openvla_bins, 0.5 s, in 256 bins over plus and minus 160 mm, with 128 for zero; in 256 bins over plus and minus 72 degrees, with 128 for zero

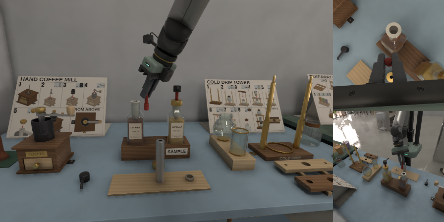R -66 -57 590, -45 74 50, 58 -18 79, 11. Base. Camera 337, 3 -97 -25

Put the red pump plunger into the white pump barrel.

95 100 157 128 138 131 0 128 128 128
